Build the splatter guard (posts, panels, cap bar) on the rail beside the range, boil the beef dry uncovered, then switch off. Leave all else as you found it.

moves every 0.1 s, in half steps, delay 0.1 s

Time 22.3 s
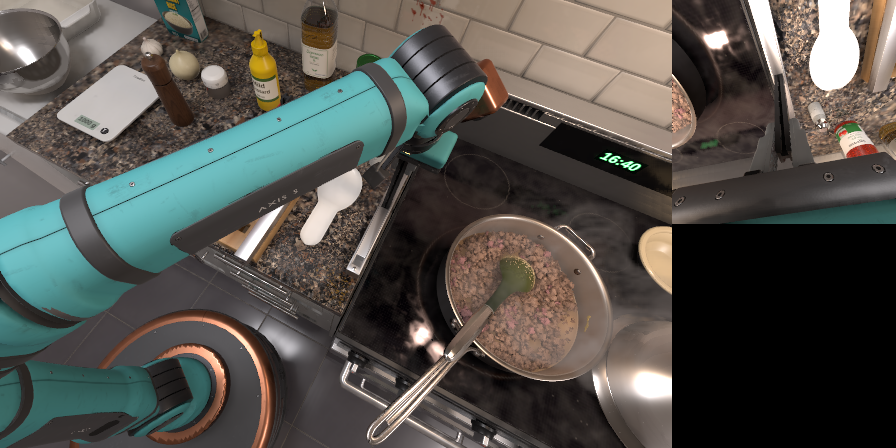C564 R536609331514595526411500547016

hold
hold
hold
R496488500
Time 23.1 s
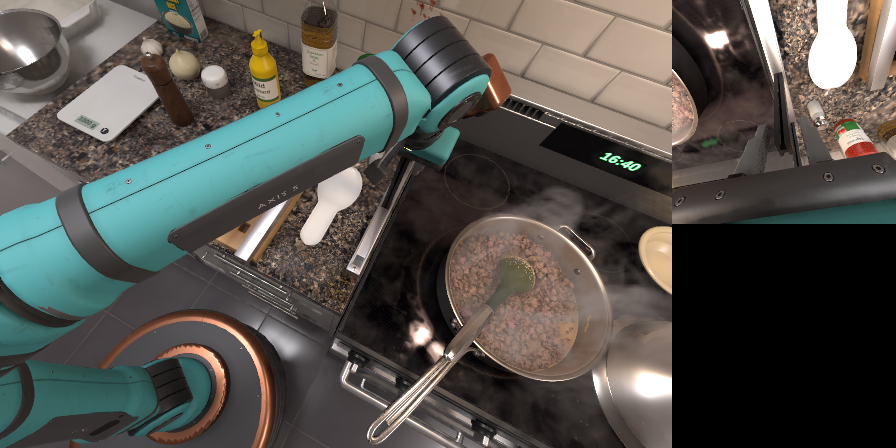C564 R536606331514596526411500547039

R479432509
R459448520
R435464534
R410476546
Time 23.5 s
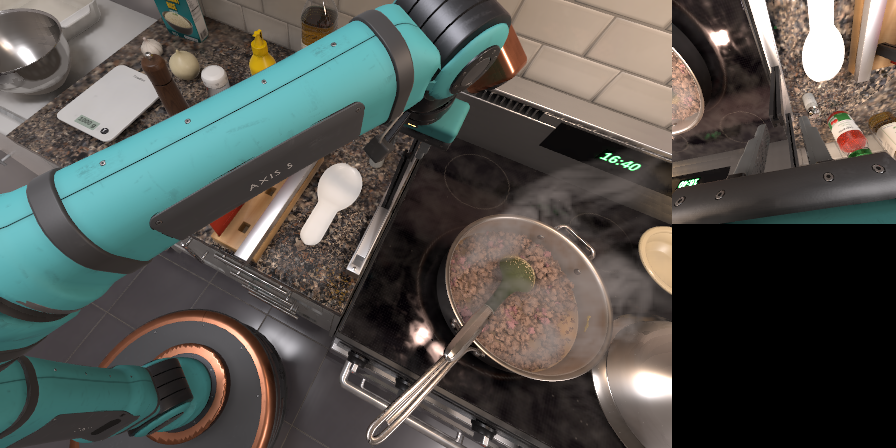C564 R533595333514596526412500547039

R389484559
R376486565
R368486570
R367488572502498501500
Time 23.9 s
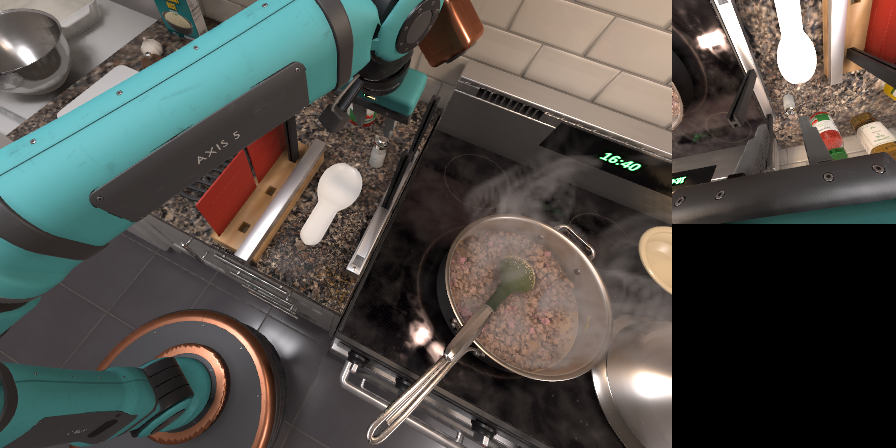C564 R519593341514596526412501547039

R366494571
R372502568
R382510562
R402512552
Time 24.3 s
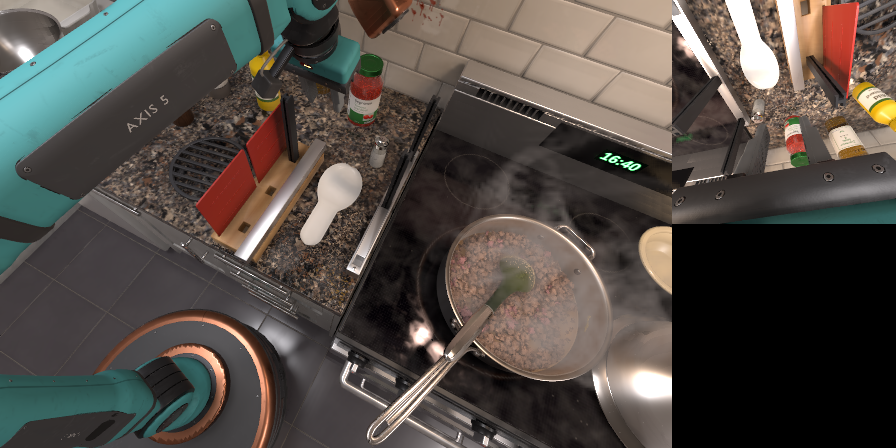C564 R499592352514595526411501546039

R425512540
R450506527
R472502514
hold
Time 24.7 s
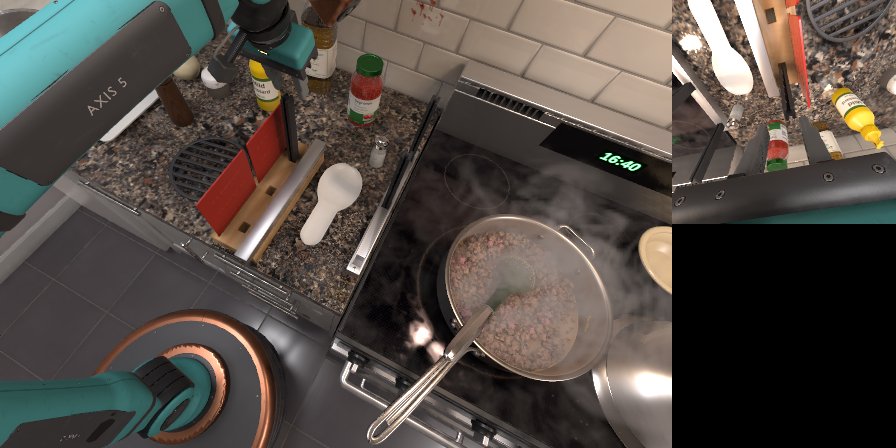C564 R486594360514595526411500546039

hold
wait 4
R501498498
hold
hold
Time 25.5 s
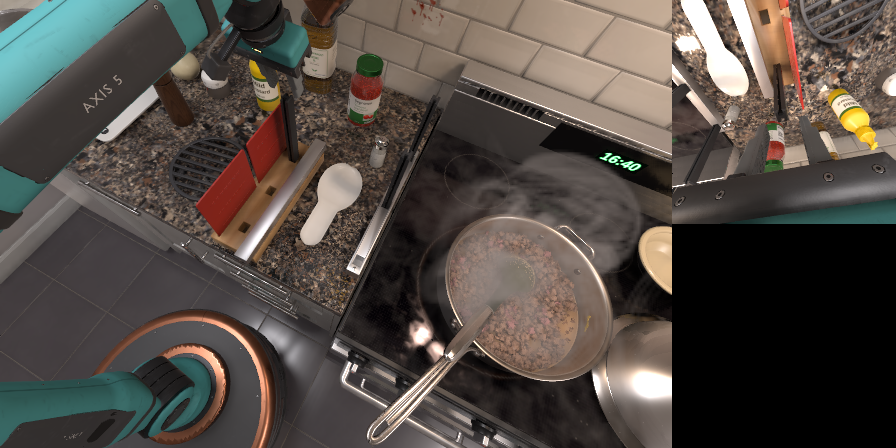C564 R484594361514595527411500546039

R499498497
hold
hold
R499516497
R499532497
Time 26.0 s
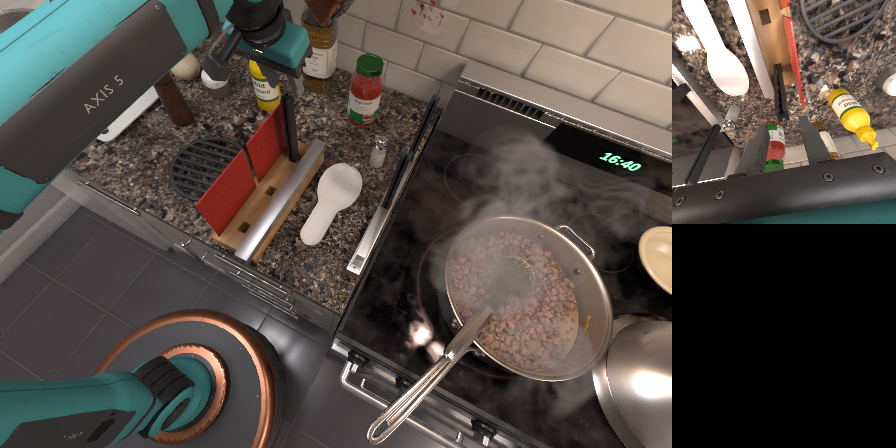C564 R484594361514595527411500546039

R499554497
R498562499
R498562499
R498552499
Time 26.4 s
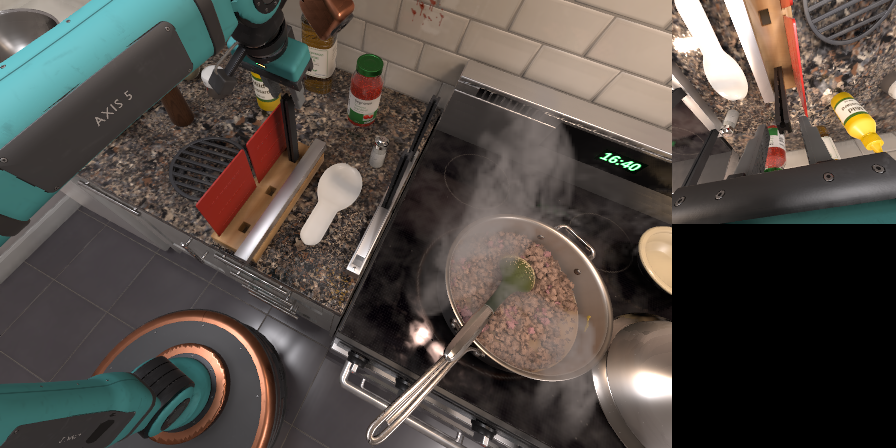C564 R484601360514595527411500546039

R499534497
hold
hold
R498500499500500500462
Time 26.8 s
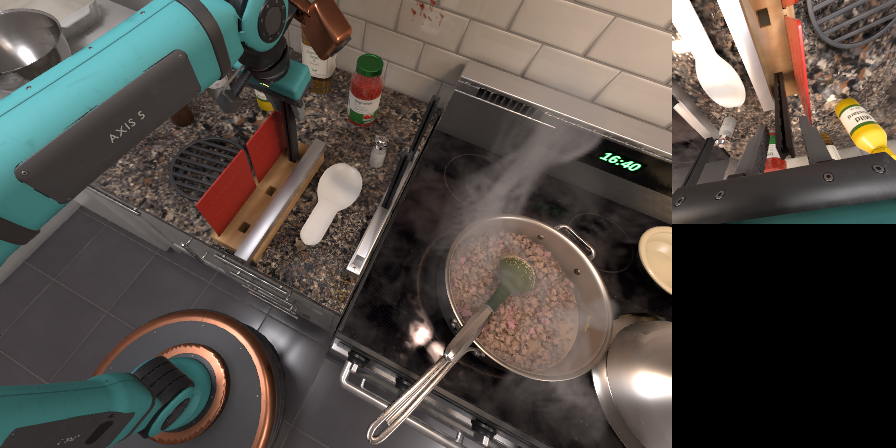C564 R484608361514595527411500546039

hold
R498498499
hold
hold
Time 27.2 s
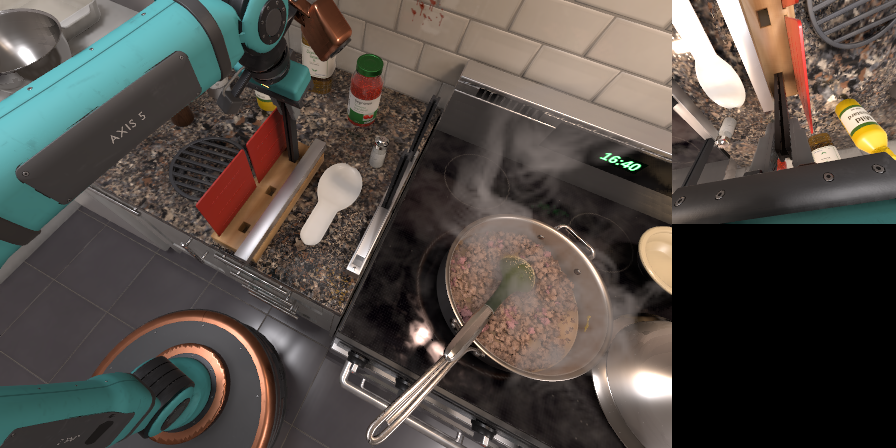C564 R484609361514595527411500546016

hold
R498480499
R499462497
R499438497
R499428493
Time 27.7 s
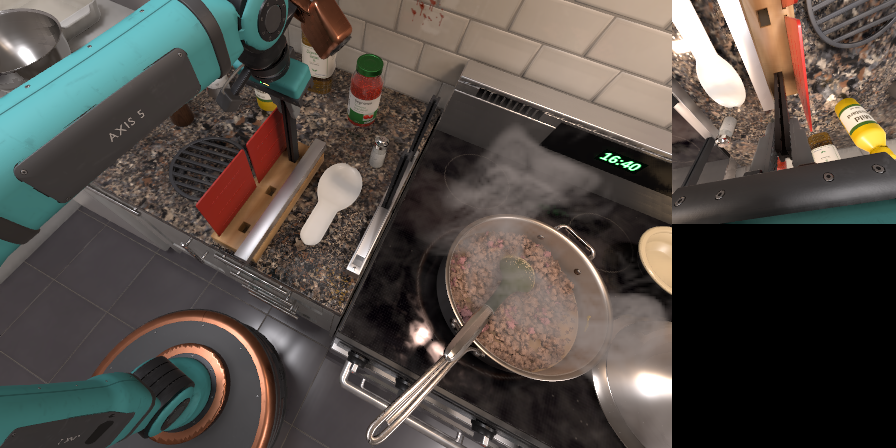C564 R484607361514595527411500546016

R506428481
R517436461
R533450434
R545466408
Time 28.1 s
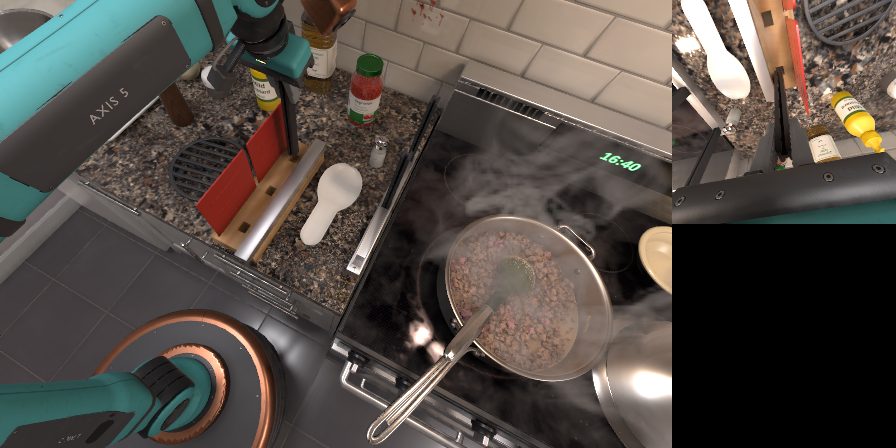C564 R485596359514595527411500546016

R558484386
R567498373
R575508368
R578512365
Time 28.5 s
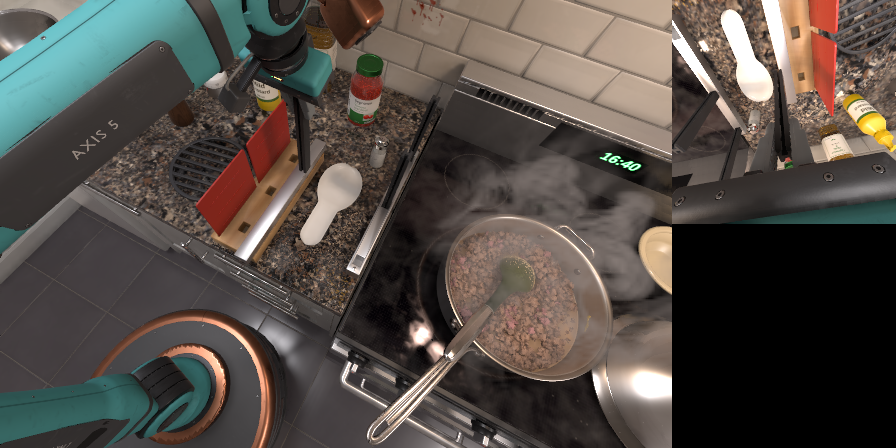C564 R493593343513595527411499546016

R580512366
R580512366
R577510367
R575510372
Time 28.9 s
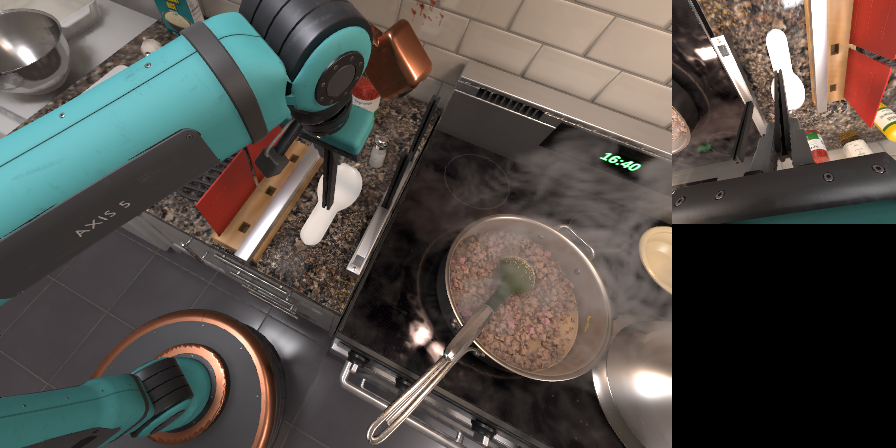C564 R506595322513595527411499546016

R564510387
R550514407
R535520435
R521526459
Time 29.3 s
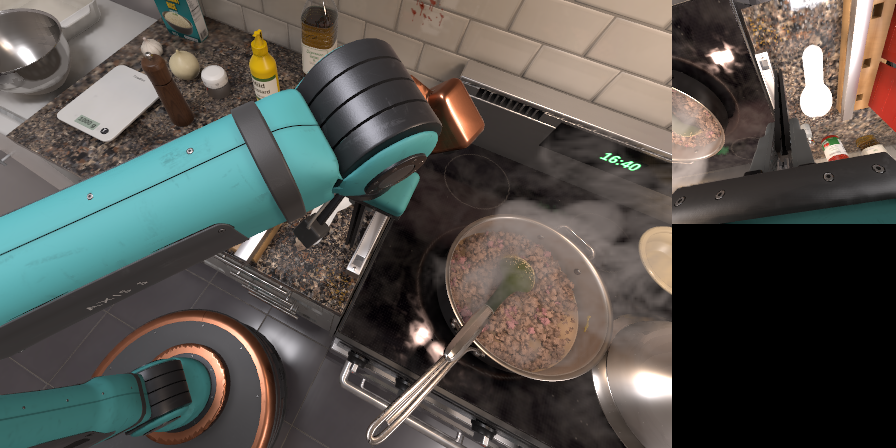C564 R516597304513595527411499546016

R510520478
R503512490
hold
hold
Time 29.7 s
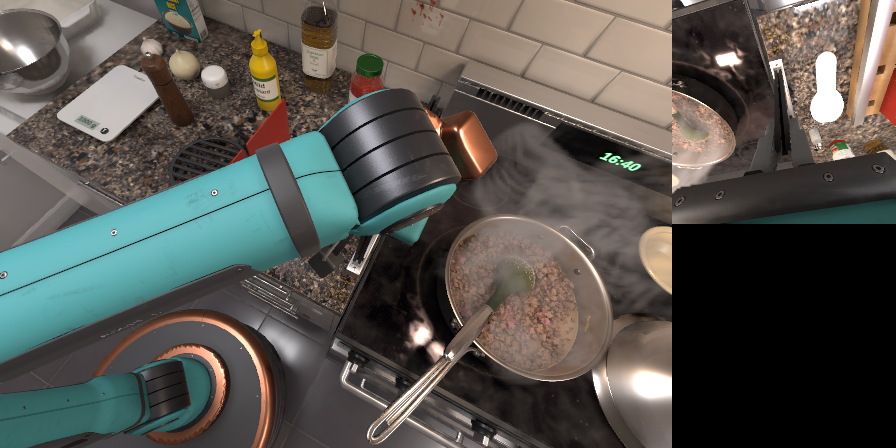C564 R519600299514595527411500546016

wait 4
R496498500
hold
hold
hold
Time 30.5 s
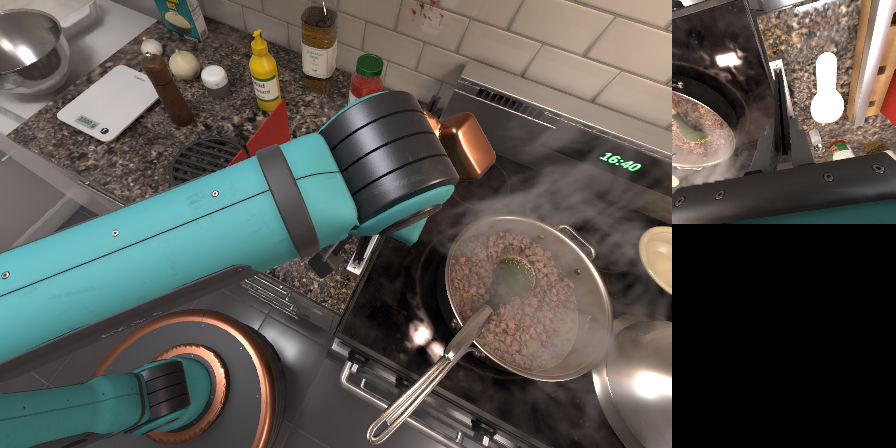C564 R519601299514595527411500546016

R498500499
R498504499
R498508499
R498510499
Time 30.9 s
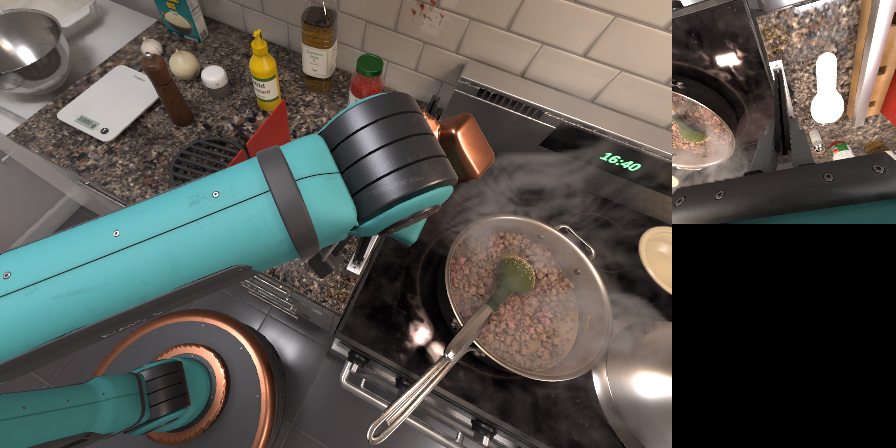C564 R519601299514595527411500546016

R497510498
R497510498
R497512498
R498512499
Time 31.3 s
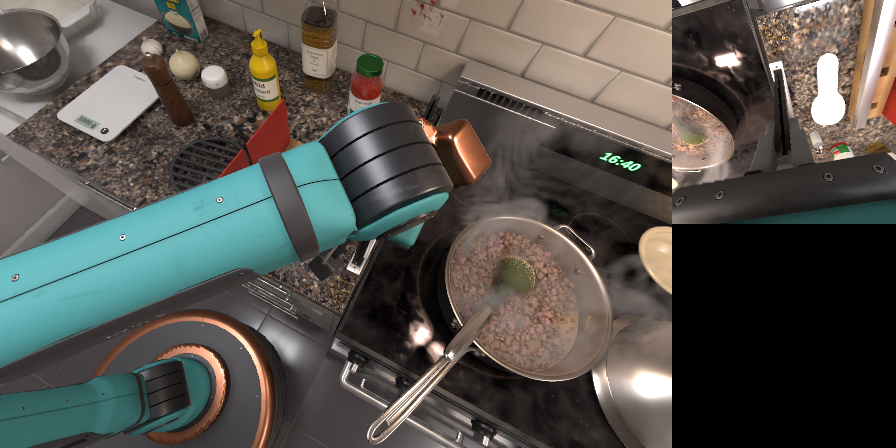C564 R519603299514595527411500546016

R498512499
R498512499
R497510498
R497510498
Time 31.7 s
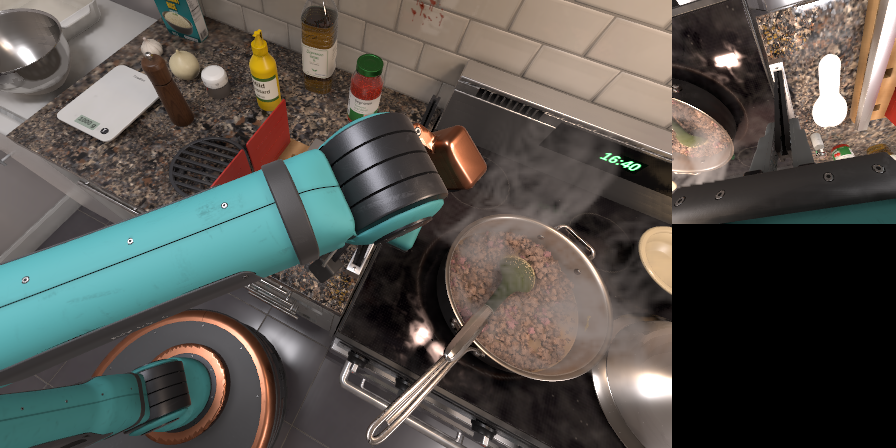C564 R519606299514595527411500546016

R497510498
R497512498
R498512499
R497512498
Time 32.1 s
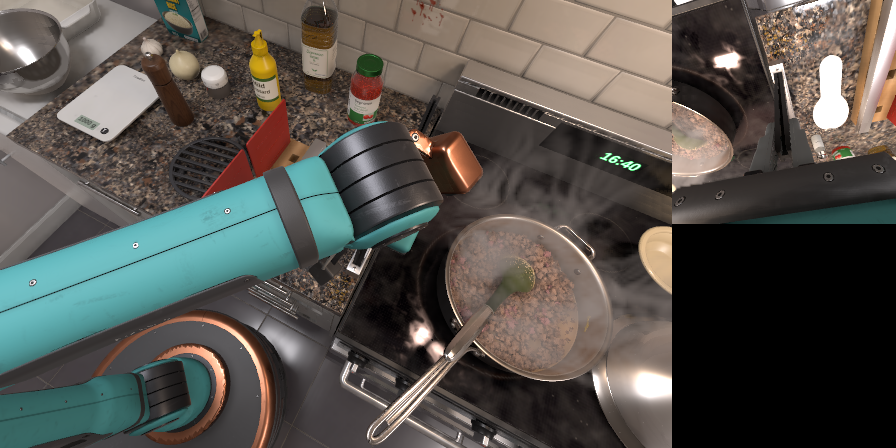C564 R519608299514595527411500546016

R497512498
R497508498
R498498499
hold
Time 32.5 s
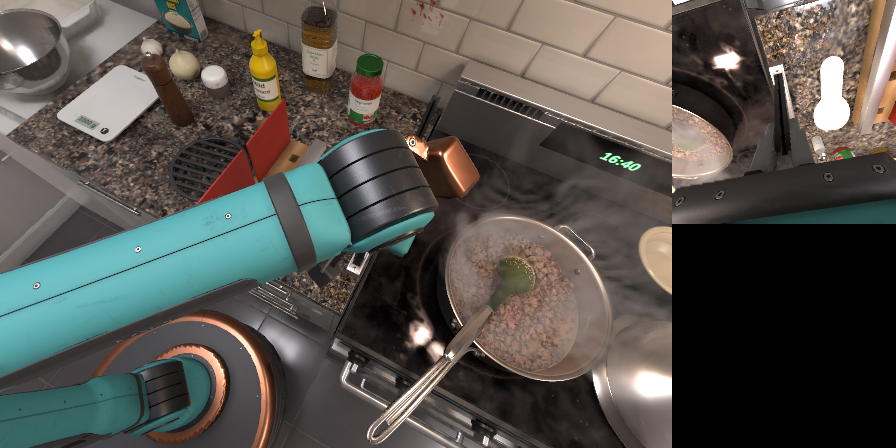C564 R519609299514595527411500546016

hold
hold
hold
hold
R497498498500500500523
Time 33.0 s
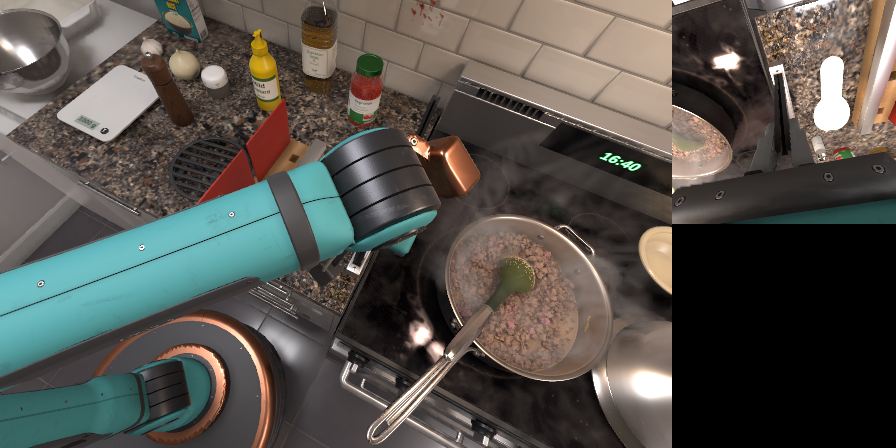C564 R519609299514595527411500546016

hold
hold
hold
hold
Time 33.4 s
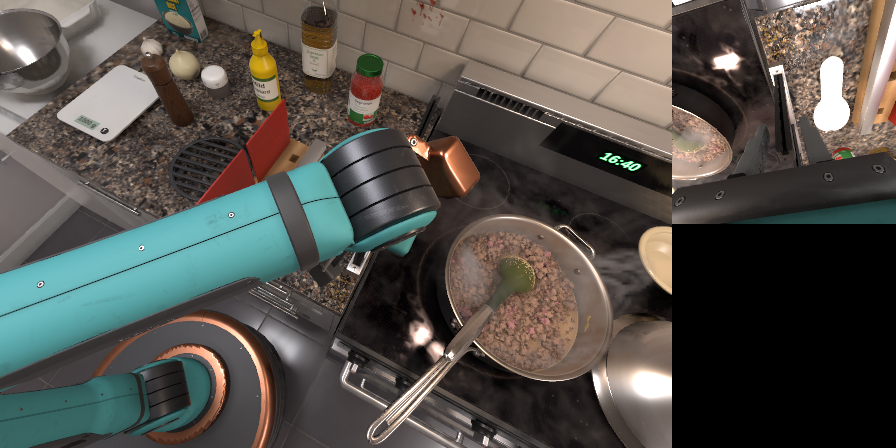C564 R519609299514595527411500546039

R497486501
R497468501
R497446501
R496428500501502498488
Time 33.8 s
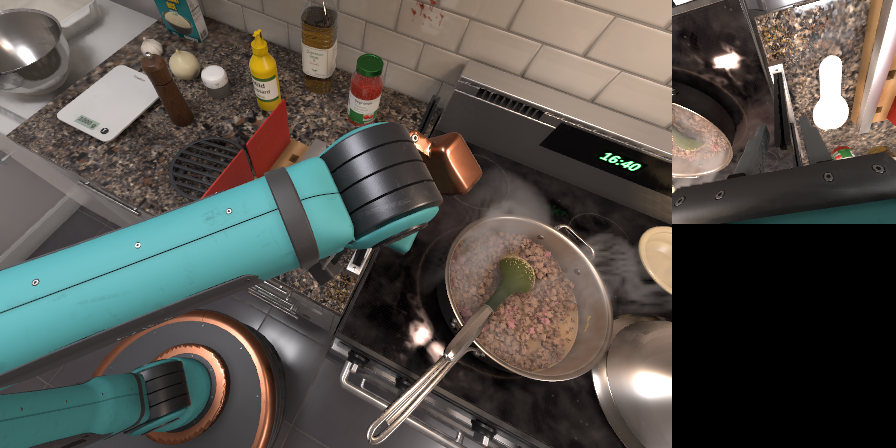C564 R519607299514595527411500546039

R492426507
R480436519504500498500
R466456540504500498500
R447476562506500497500
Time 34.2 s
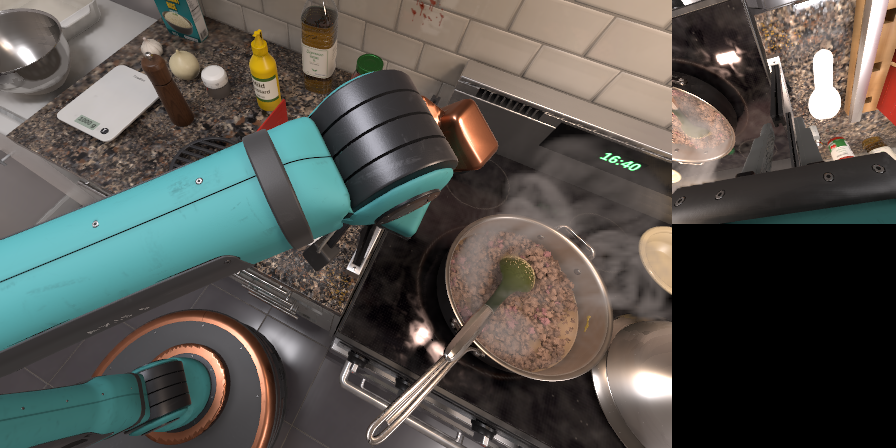C564 R517596301515595528411500546027

R428494583506500497500
R414508599509500496500
R404518609510500494500
R401524614512500495500
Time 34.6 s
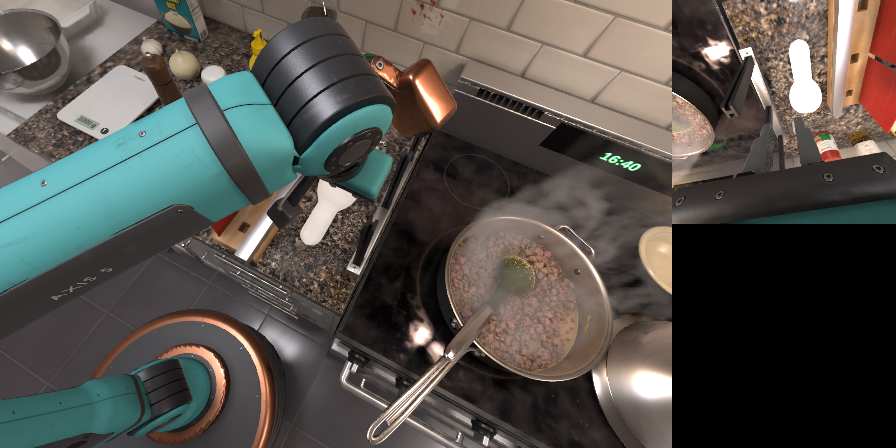C564 R508596313517594530411501546027

R398528615512500495500
R398528615512500495500
R398530615512498495500
R398530615512498495500
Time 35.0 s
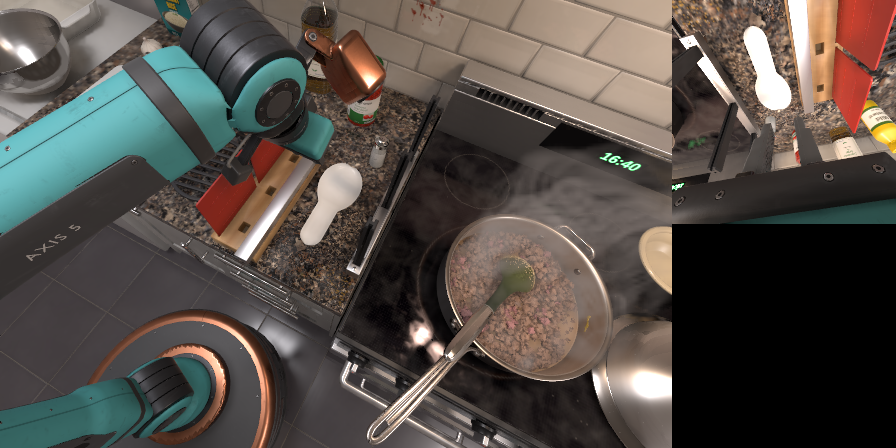C564 R493600332520592535412501547027

R404528609511498497500
R411524601511500497500
R425518584508500498500
R443512564508500498500
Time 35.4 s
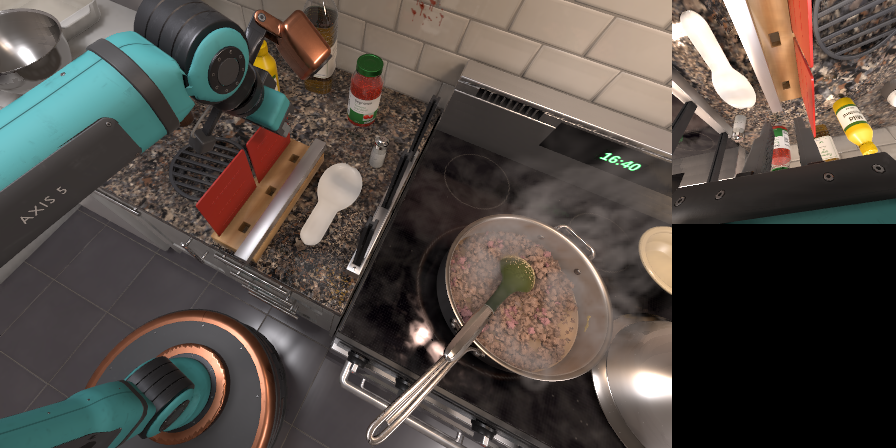C564 R478604349522589540411501546027

R461508540
R479502520
R491500508
hold
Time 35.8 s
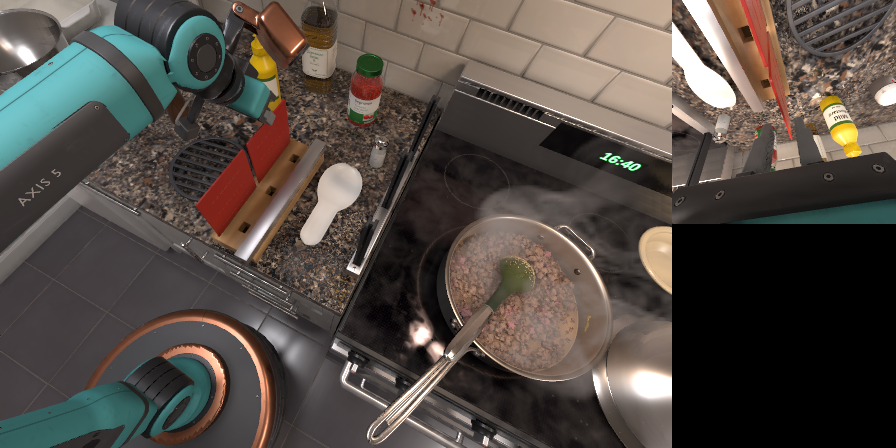C564 R472606356522588542411500546027

hold
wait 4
R502498497
hold
hold
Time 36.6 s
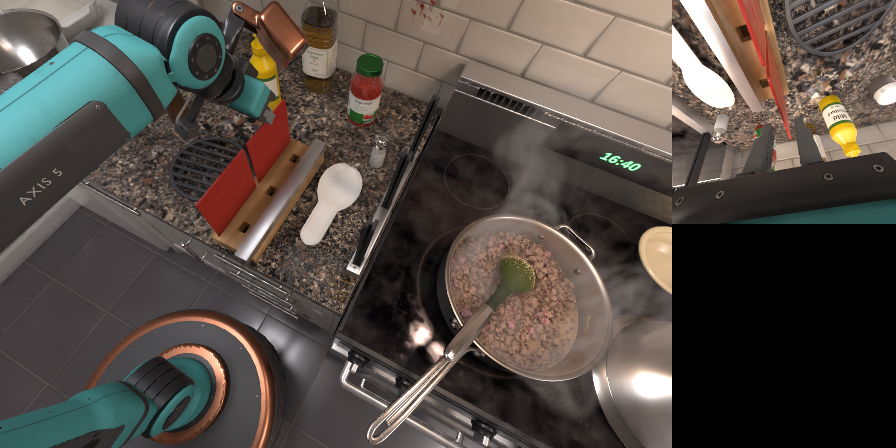C564 R472606356522588543411500546027

hold
R498500499
R498510499
R497524498
R498540496
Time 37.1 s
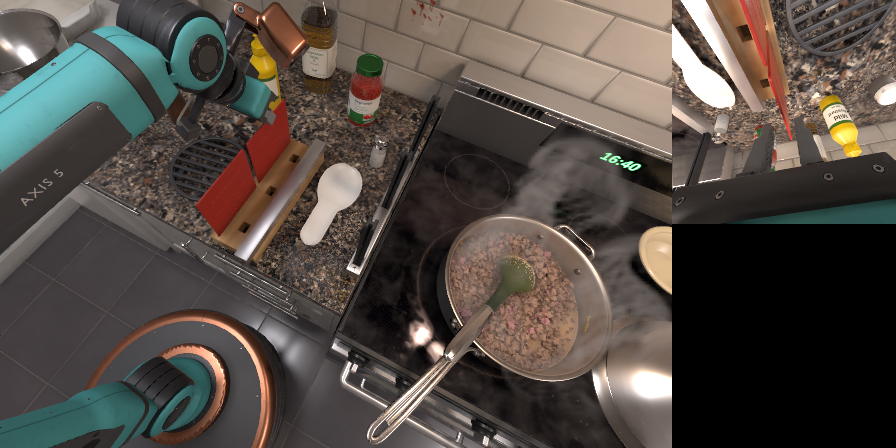C564 R472606356522588543411500546027

R498550496
R499550497
R499540497
R499526497
